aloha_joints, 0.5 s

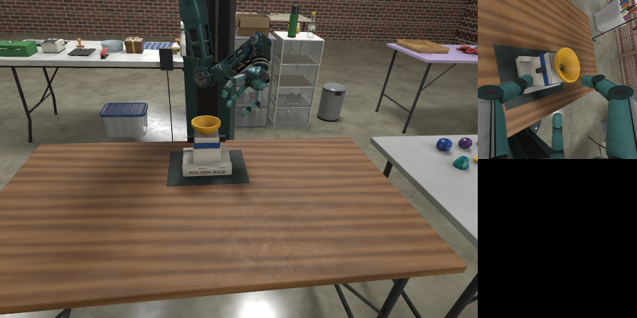R joints -84 3 129 -41 -107 146, 269 221 222, 60 -47 -64, -29 -88 38, 88, tips 0 -53 152, 45 26 153, -45 26 152. Torso joints 732. Base. Camera 1224 478 623, -82 -19 -54, -26 96 5
[-1.462, 0.050, 2.258, -0.707, -1.868, 2.544, 0.60, 0.000, -0.053, 0.152, 0.045, 0.026, 0.153, -0.045, 0.026, 0.152, 0.732, 0.000, 0.000, 0.000]

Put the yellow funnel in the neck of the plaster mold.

[-1.528, 0.111, 2.241, -0.752, -1.938, 2.552, 1.00, 0.000, -0.083, 0.153, 0.073, 0.042, 0.153, -0.073, 0.042, 0.153, 0.732, 0.000, 0.000, 0.001]
